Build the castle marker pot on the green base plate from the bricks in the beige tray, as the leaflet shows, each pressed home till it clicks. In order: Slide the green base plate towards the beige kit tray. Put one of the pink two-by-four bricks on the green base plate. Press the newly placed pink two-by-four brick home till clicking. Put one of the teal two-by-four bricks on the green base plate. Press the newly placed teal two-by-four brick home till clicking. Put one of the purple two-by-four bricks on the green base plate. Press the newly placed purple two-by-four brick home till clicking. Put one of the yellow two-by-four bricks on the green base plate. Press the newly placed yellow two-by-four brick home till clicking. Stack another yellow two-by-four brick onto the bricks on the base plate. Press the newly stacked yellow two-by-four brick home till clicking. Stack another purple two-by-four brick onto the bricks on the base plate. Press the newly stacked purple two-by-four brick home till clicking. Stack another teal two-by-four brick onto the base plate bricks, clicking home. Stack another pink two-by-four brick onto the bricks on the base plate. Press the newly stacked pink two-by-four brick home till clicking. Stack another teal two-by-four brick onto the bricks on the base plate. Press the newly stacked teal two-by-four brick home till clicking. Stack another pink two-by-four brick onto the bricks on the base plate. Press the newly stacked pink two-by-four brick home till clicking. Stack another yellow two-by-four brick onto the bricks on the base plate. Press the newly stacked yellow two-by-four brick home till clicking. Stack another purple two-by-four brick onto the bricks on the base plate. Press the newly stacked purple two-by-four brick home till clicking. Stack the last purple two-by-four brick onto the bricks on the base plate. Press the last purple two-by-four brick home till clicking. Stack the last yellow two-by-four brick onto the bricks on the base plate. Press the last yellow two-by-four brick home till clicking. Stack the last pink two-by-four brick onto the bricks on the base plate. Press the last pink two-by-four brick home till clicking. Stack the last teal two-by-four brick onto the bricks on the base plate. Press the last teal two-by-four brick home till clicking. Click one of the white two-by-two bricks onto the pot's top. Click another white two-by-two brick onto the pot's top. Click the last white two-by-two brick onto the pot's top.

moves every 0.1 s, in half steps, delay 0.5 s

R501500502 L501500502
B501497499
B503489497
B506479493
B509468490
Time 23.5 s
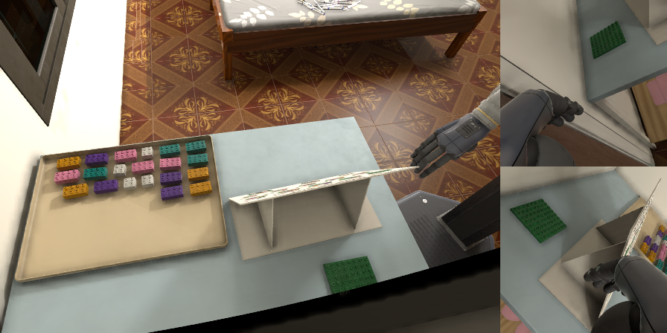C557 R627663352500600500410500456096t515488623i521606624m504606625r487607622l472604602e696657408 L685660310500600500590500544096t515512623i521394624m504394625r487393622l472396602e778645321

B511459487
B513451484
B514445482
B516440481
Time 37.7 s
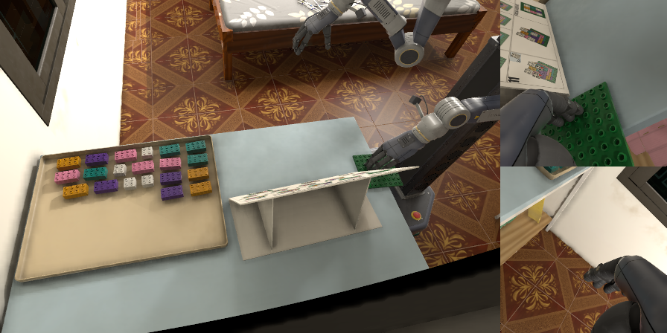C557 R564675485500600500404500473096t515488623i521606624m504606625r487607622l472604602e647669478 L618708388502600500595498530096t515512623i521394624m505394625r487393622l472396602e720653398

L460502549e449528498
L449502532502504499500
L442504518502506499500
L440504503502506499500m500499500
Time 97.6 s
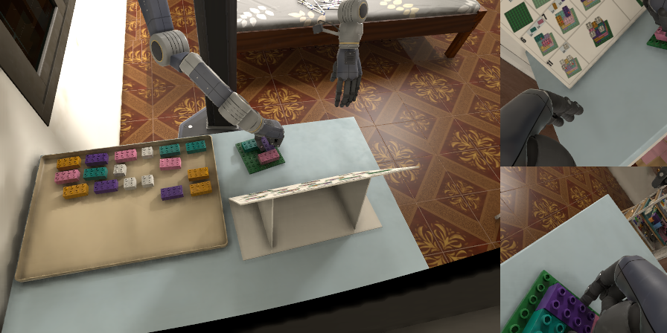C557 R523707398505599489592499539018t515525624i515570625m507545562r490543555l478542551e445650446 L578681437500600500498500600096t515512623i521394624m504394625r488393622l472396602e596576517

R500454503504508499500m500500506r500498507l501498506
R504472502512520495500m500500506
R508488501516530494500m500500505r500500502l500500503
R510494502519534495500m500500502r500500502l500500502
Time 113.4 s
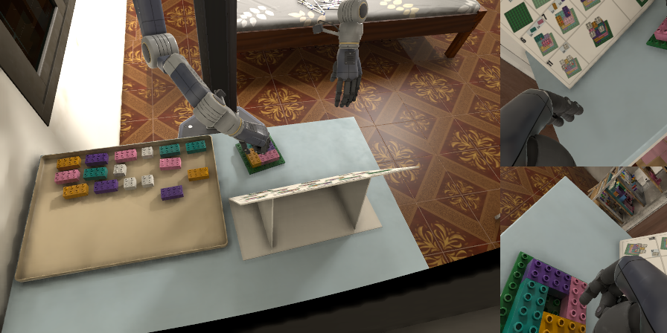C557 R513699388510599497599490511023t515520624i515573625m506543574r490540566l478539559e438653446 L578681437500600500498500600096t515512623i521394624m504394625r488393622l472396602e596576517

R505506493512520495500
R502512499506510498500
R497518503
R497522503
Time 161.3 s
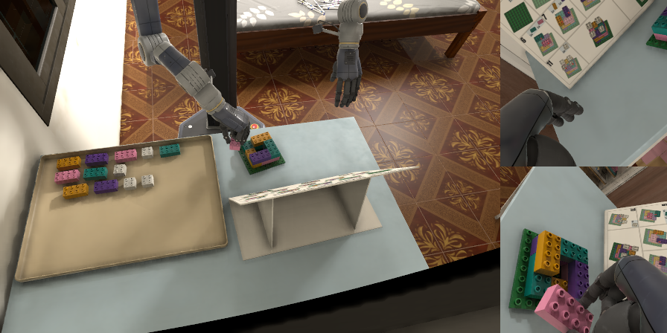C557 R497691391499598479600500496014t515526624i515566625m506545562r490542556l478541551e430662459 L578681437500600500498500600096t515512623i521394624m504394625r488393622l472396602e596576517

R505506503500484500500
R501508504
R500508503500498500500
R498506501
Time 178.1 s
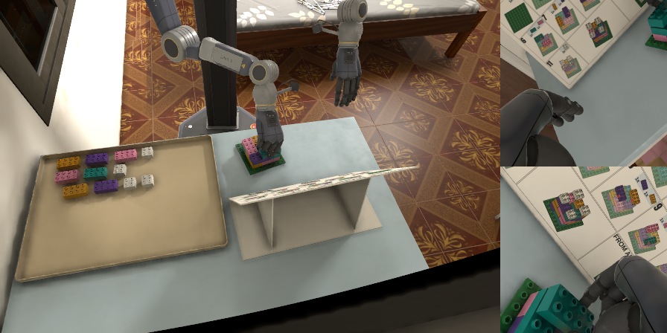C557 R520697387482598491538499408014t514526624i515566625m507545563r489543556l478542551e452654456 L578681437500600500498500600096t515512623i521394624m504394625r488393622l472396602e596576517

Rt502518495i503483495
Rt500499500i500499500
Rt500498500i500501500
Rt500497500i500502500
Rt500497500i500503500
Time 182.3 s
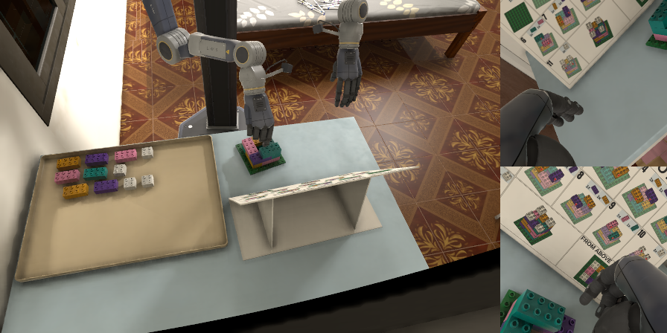C557 R516684389499600494527495404022t515521625i515573625m507543574r490540566l479540559e446658459 L578681437500600500498500600096t515512623i521394624m504394625r488393622l472396602e596576517

R513528484499490477500
R502522496
R498520501
R498524501
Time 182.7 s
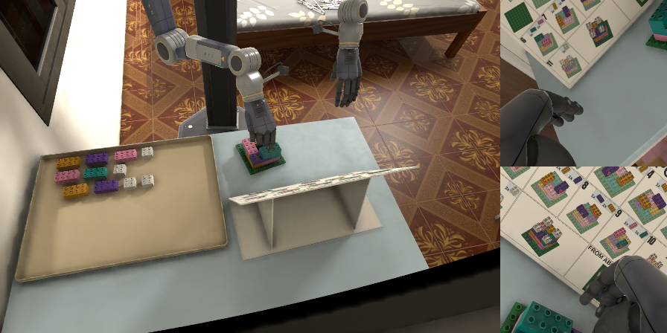C557 R520686386512599495534491406023t515521625i515573625m507543574r490540566l479540559e445659460 L578681437500600500498500600096t515512623i521394624m504394625r488393622l472396602e596576517

R497536503
R497544503501500502500
R497546503
R496544501
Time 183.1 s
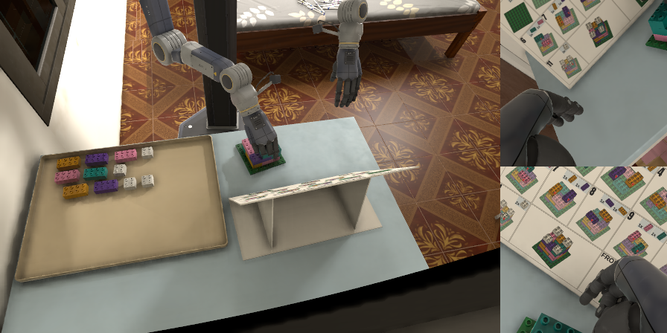C557 R523692383525597495538486409023t515521624i515573625m507543574r490540566l479540559e442660461 L578681437500600500498500600096t515512623i521394624m504394625r488393622l472396602e596576517

R496532501
R496520501
R498510501t500500501
R497498503
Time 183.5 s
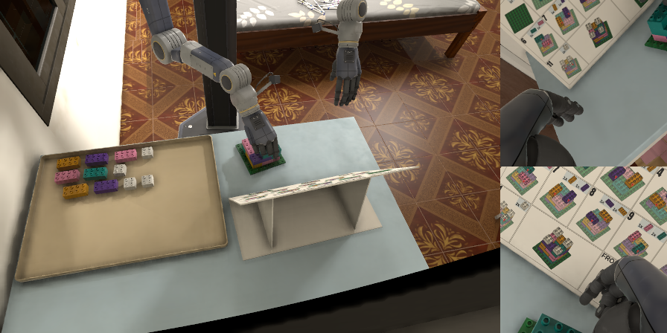C557 R523692383526597495538485409023t515520624i515573625m507543574r490540566l479540559e442660460 L578680438500600500498500600096t515512623i521394624m504394625r488393622l472396602e596576517

R497484503
R495470504498500501500
R486464514497508513500
R476468525499514527500
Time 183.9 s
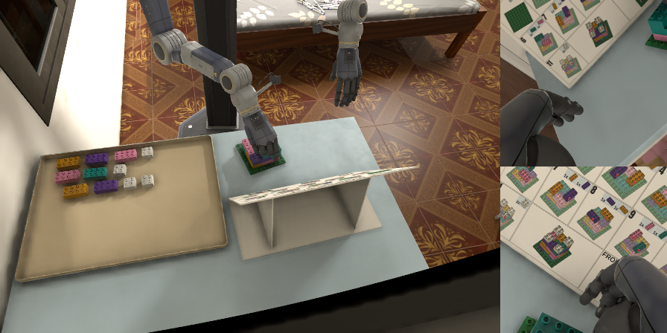C557 R523692383524597497538487409023t515521624i515573625m507543574r490540566l479540559e442660460 L578681437500600500498500600096t515512623i521394624m504394625r488393622l472396602e596576517

R472476529500518534500
R472482526499518533500
R481490518500512521500
hold
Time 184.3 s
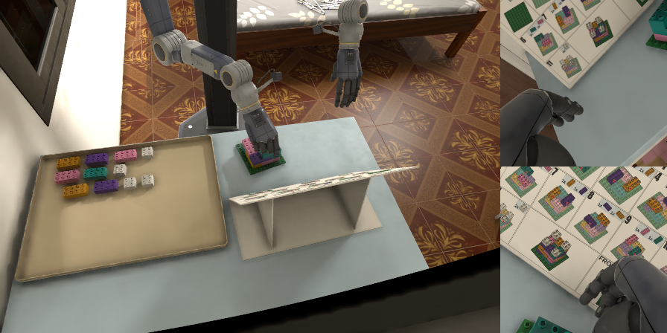C557 R522688383522597496538488408022t515521625i515573625m507543574r490540566l479540559e442660460 L578681437500600501498499600096t515512623i521394624m504394625r488393622l472396602e596576517

hold
hold
R483498501501500502500
R466498500500500503500
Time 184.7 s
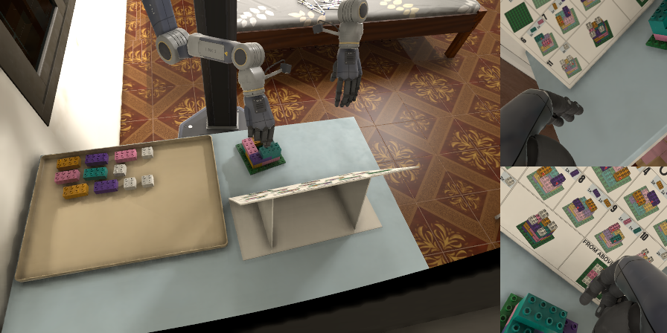C557 R516684389500600494528494404022t515521625i515573625m507543574r490540566l479540559e446658460 L578681437500600500498500600096t515512623i521394624m504394625r488393622l472396602e596575517

R445500499500502503500
R429502499499502506500
R413502499
R402504498501502504500
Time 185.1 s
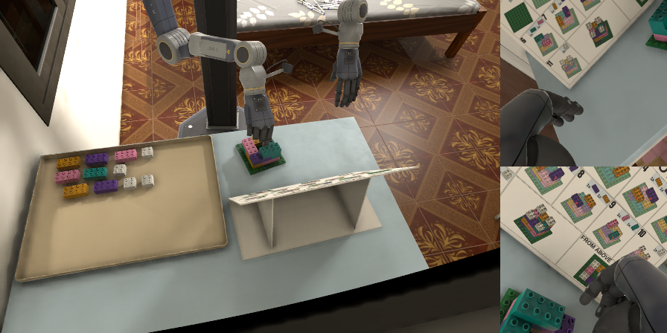C557 R515684389498600495527495404022t515521625i515573625m507543574r490540566l479540559e447658459 L578681437500600500498500600096t515512623i521394624m504394625r488393622l472396602e596576517

R398506499501502504500
R399508498499502506500
R398510497
R398512499500502503500
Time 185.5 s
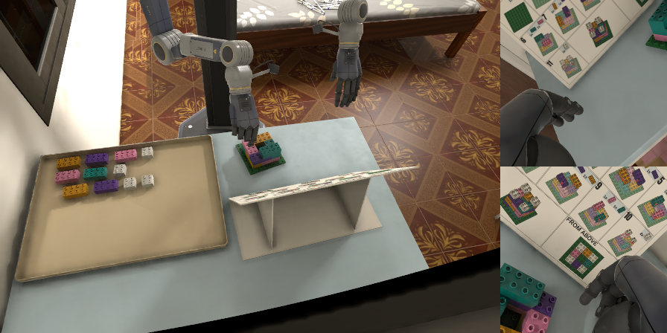C557 R503684389495600494527496404022t515521625i515573625m507543574r490540566l479540559e441661462 L578681437500600500498500600096t515512623i521394624m504394625r488393622l472396602e596576517

R398512499501502504500
R399512498499502506500
R397514498499502506500
R397514498501502504500
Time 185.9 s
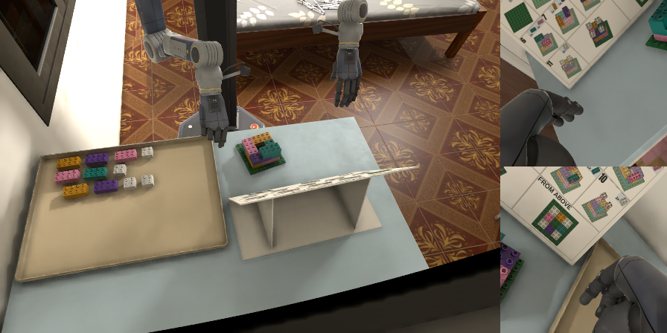C557 R480685388492600495525497403022t515521625i515573625m507543574r490540566l479540559e432666470 L578681437500600500498500600096t515512623i521394624m504394625r488393622l472396602e596576517

R398512497501502504500
R399512498498502504500
R398512499498502504500
R398514499501502504500
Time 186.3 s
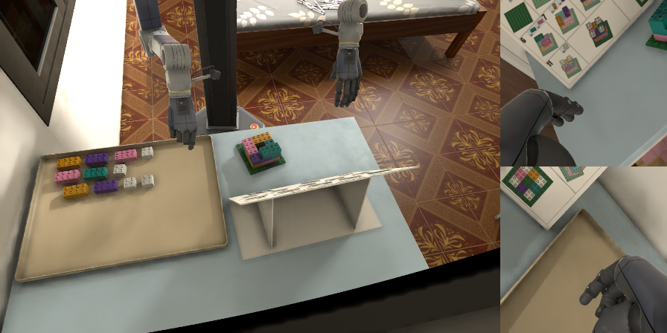C557 R458688388489599495524498403022t515521625i515573625m507543574r490540566l479540559e425668479 L578681437500600500498500600096t515512623i521394624m504394625r488393622l472396602e596576517

R399514498501502504500
R402516498499502506500
R413518499
R429518499500502503500
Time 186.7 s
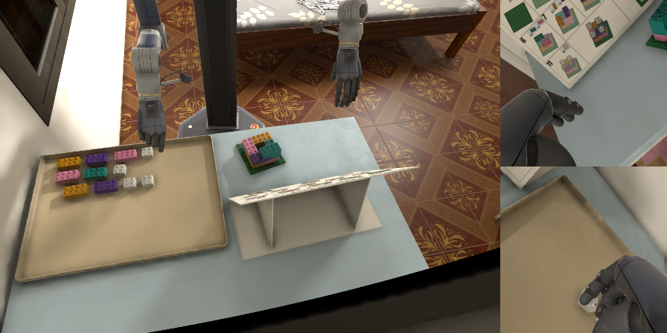C557 R436691388486599495523498403022t515521625i515573625m507543574r490540566l479540559e423669485 L578681437500600500498500600096t515512623i521394624m504394625r488393622l472396602e596576517

R450518500500502503500
R469516500500502503500
R484514500
R494510502
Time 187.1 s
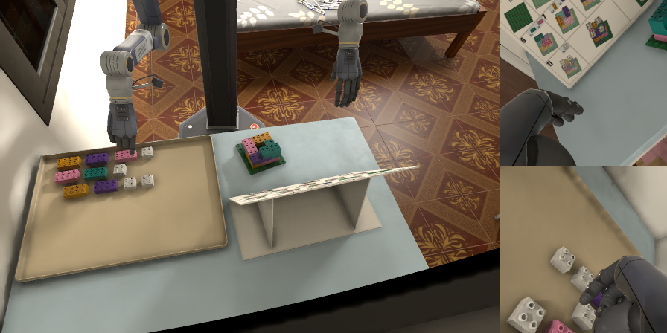C557 R414695387482598495522500402022t515521625i515573625m507543574r490540566l479540559e423669487 L578681437500600500498500600096t515512623i521394624m504394625r488393622l472396602e596576517

R498506501
R498506501
hold
R500502503
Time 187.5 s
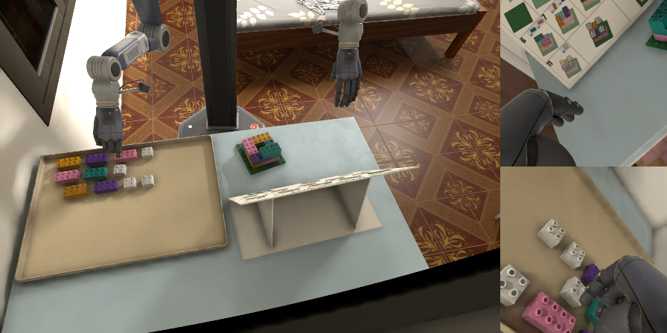C557 R405699387480598496521500402022t515521625i515573625m507543574r490540566l479540559e423669486 L578681437500600500498500600096t515512623i521394624m504394625r488393622l472396602e596576517

hold
hold
hold
R497510500498500501500
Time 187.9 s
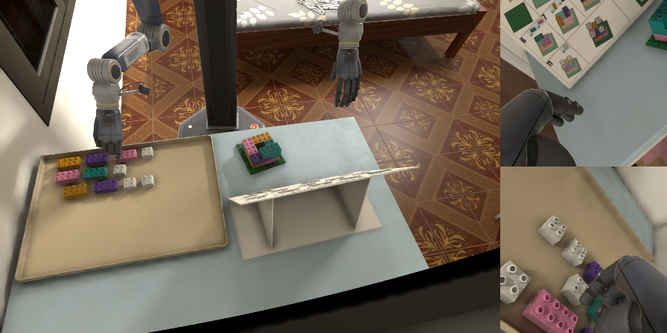C557 R404700387480598496521500402022t515521625i515573625m507543574r490540566l479540559e423669487 L578681437500600500498500600096t515512623i521394624m504394625r488393622l472396602e596576517

R497522500
R498526501
R498524501
R498516501
R498510501
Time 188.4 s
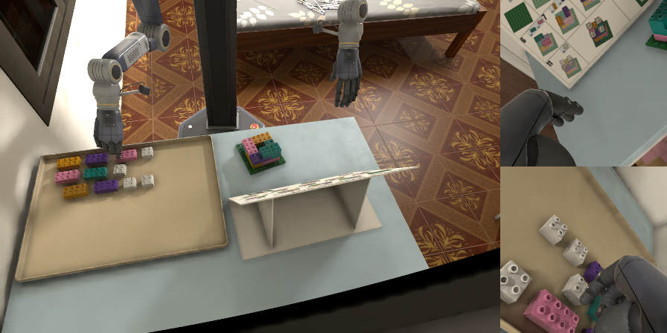C557 R405700387480598496520500402022t515521625i515573625m507543574r490540566l479540559e423669487 L578681437500600500498500600096t515512623i521394624m504394625r488393622l472396602e596576517

hold
hold
R498500501
hold
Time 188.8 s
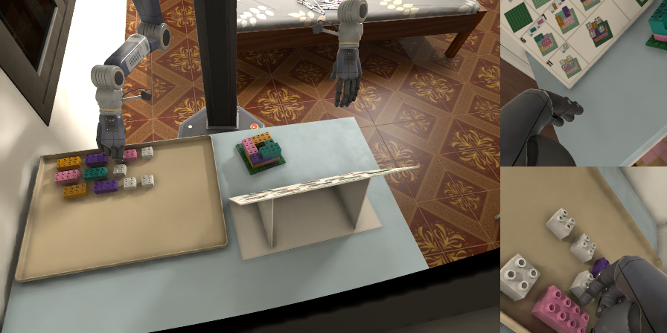C557 R404706387479598496521500402022t515521625i515573625m507543574r490540566l479540559e423669488 L578681437500600500498500600096t515512623i521394624m504394625r488393622l472396602e596576517

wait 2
Rt500506500i500495500
hold
Ri500495500
Rt500501500i500499500
Rt501512497i502487497m500500499r500500499l500500499
Rt502525492i504476492m500500497r500500497l500500497
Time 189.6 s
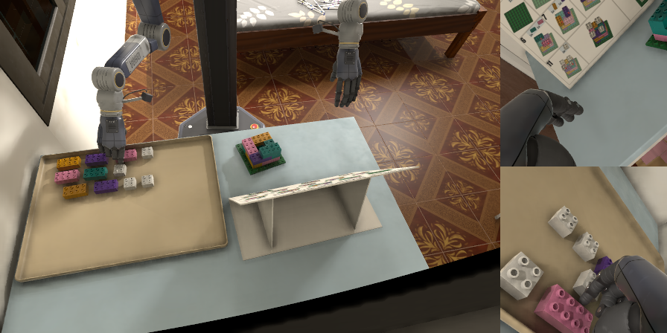C557 R404707387479598495521500402022t515521625i515573625m507543574r490540566l479540559e423669489 L578681437500600500498500600096t515512623i521394624m504394625r488393622l472396602e596576517

Rt503534486i505467486
Ri505468487m500500497r500500497
R498490501i504467486m500500497r500500497l501501498
R498474501t505531487m500500497l501501498
R513458503500498500500m500500497r500500497l501501498
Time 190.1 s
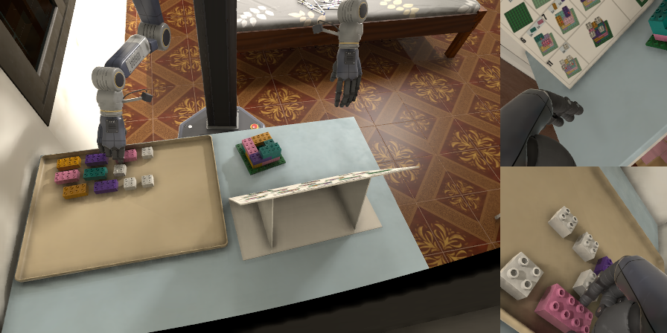C557 R404707387479598495521500402016t515526625i515569625m507543574r490540566l479540559e423669489 L578681437500600500498500600096t515512623i521394624m504394625r488393622l472396602e596576517

R535450507500496500500t505532487m500500497r500500497l500500498
R563454510500496500500
R588466512502496499500m500500497r500501497l500500498
R602476513502494499500
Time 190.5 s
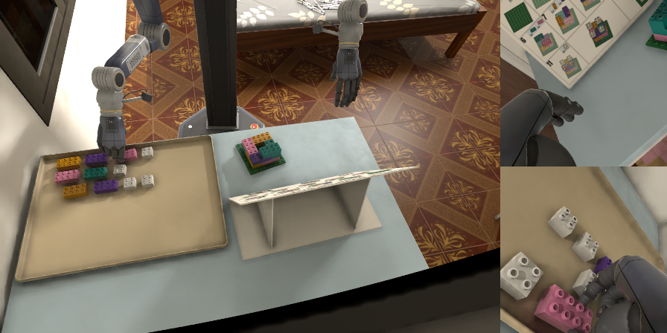C557 R404706387479598495521500402013t514528624i516568625m507544570r490540562l479540556e423669488 L578681437500600500498500600096t515512623i521394624m504394625r488393622l472396602e596576517

R607482515500494500500
R608486517500494500500m500501498r499501499l500501499
R608486517500494500500
R607486515500494500500
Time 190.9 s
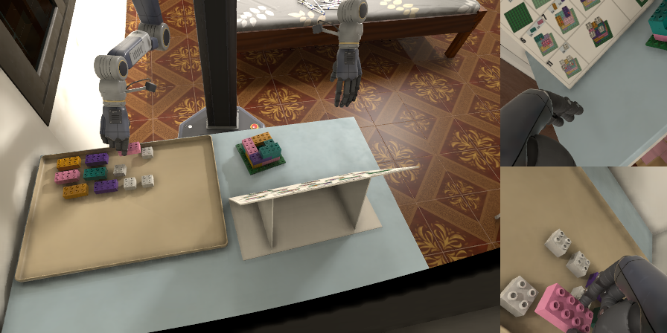C557 R412697388479598495523500403013t515528624i515568625m507544566r490540559l479541553e423669488 L578681437500600500498500600096t515512623i521394624m504394625r488393622l472396602e596576517

R607488515500494497500r500502499l500500499
R607486515
R608488517500496500500
R608486517500494500500
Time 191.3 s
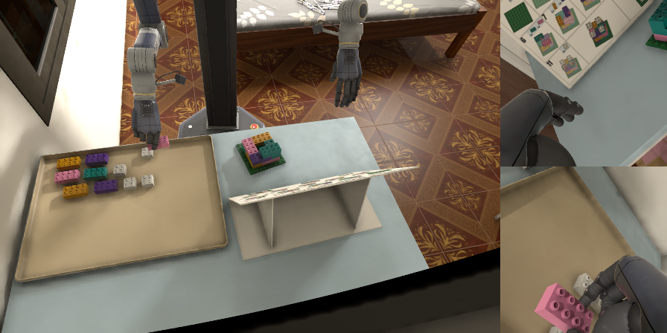C557 R436692390480598494527500404013t515528624i515568625m507544564r490541557l479541552e422669489 L578681437500600501498499600096t515512623i521394624m504394625r488393622l472396602e596576517

R607486515500494500500
R607486515500494500500
R607488515499494498500
R599490516500494497500
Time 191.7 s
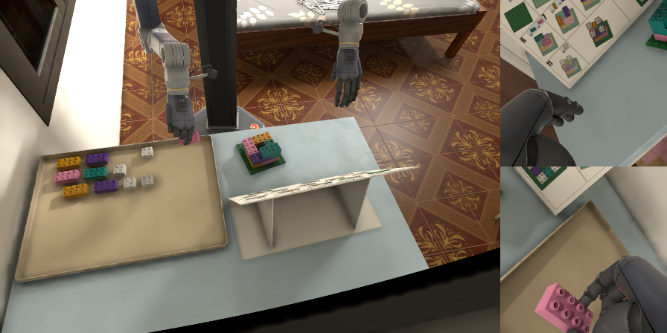C557 R459690393480598494530500405013t515528624i515568625m507545563r490543556l478542551e424669483 L578681437500600501498499600096t515512623i521394624m504394625r488393622l472396602e596576517

R588494515502494499500
R569498510500494500500
R548504507
R525508505
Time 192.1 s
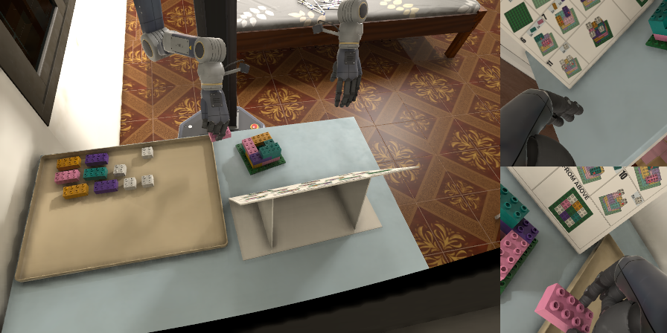C557 R484687396480598493534500406013t515528624i515568625m507545563r490543556l478542551e430666472 L578681437500600501498499600096t515512623i521394624m504394625r488393622l472396602e596576517

R508508504
R500506503
R498506501
R498504501
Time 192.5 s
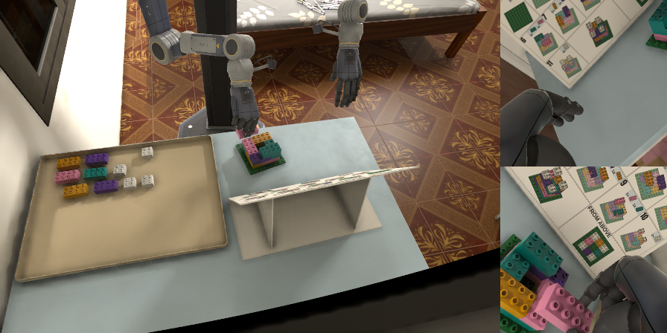C557 R503686398480598492538500408013t515528624i515568625m507545563r490543556l478542551e440662464 L578681437500600501498499600096t515512623i521394624m504394625r488393622l472396602e596576517

hold
R497500503
hold
hold
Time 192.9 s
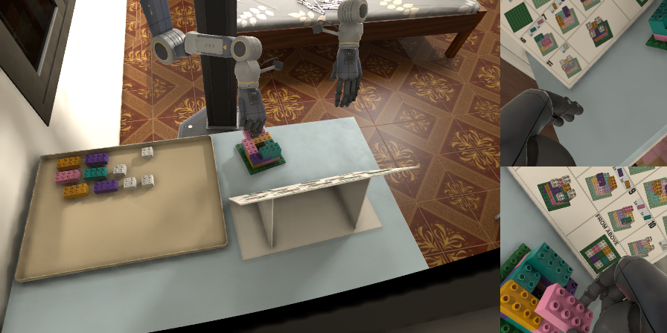C557 R507688398480598492539500408013t515528624i515568625m507545563r490543556l478542551e441662464 L578681437500600500498500600096t515512623i521394624m504394625r488393622l472396602e596576517

hold
R497512503500500497500
R495524504499502496500
R494530502
R497526503
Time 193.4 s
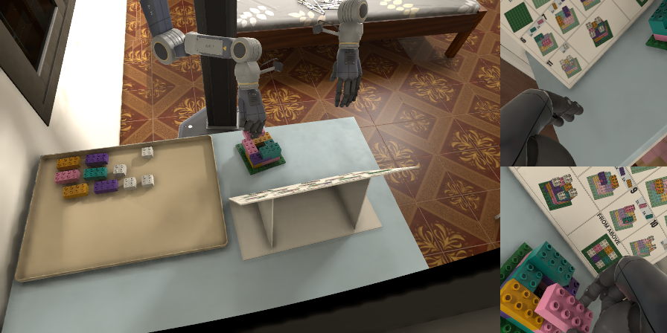C557 R507688398481598492539500408013t515528624i515568625m507545563r490543556l478542551e441662464 L578681437500600500498500600096t515512623i521394624m504394625r488393622l472396602e596576517

R498520501
R498512501
R498512501
R497516503
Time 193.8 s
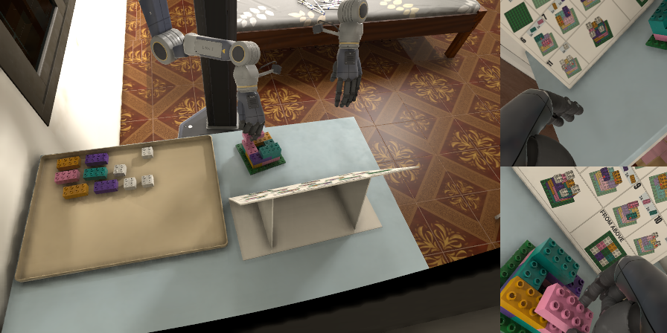C557 R507692399482598492538499407013t515528624i515568625m507545563r490543556l478542551e440663465 L578681437500600500498500600096t515512623i521394624m504394625r488393622l472396602e596576517

R498522504
R497530503500500500500
R498528504
R497526503
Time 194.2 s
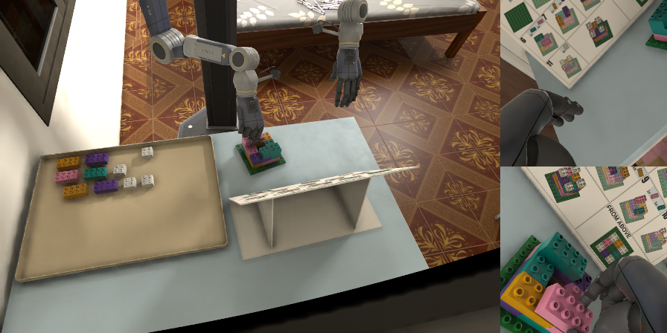C557 R507696399482598491538499407013t515528624i515568625m507545563r490543556l478542551e439663466 L578681437500600500498500600096t515512623i521394624m504394625r488393622l472396602e596576517

R497520503
R497512503
R497508503
R497506503
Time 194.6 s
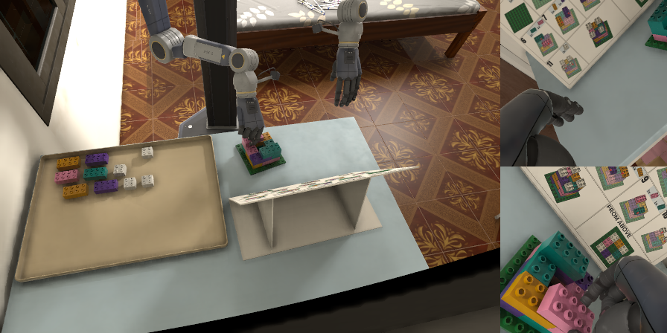C557 R507697398483598490538497407014t514528624i515567625m507545563r490543556l478542551e439663467 L578680437500600500498500600096t515512623i521394624m504394625r488393622l472396602e596576517

R497504503
hold
hold
R498506504t502517495i503483495
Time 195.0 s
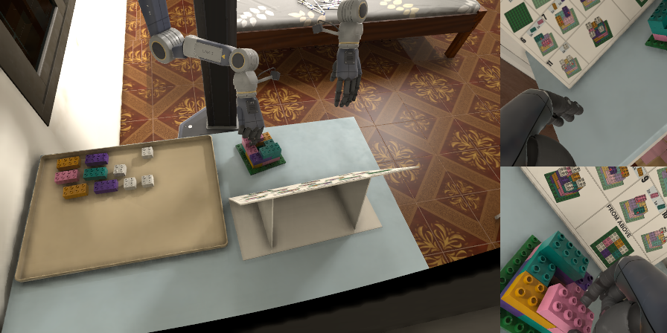C557 R507697398483598490537498407014t514527624i515567625m507545563r490543556l478542551e439663466 L578681437500600500498500600096t515512623i521394624m504394625r488393622l472396602e596576517

Rt499500500i500499500
Rt500498500i500501500
Rt500497500i500502500
Rt500497500i500503500
Rt500496500i500503500
Rt500497500i500503500
Rt501497500i500501500m500499503r500499502l500499501
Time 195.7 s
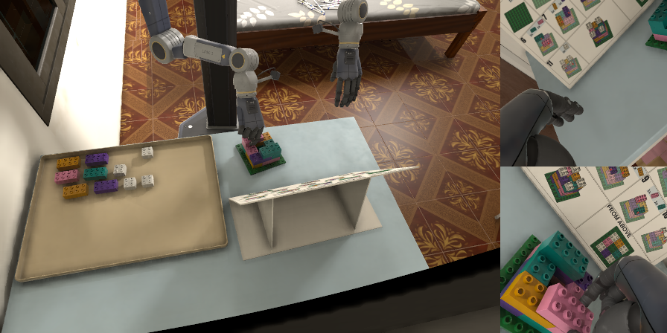C557 R507697398483598491538498407016t514526624i515569625m507545563r490543556l478542551e439663466 L578681437500600500498500600096t515512623i521394624m504394625r488393622l472396602e596576517

R498484501m500499506r500500504l501498505
R498458501r500499504l500499504
R502452496501500492500m499500506r500497504l501498504
R505468491504498476500m499500506r500497504l501499504
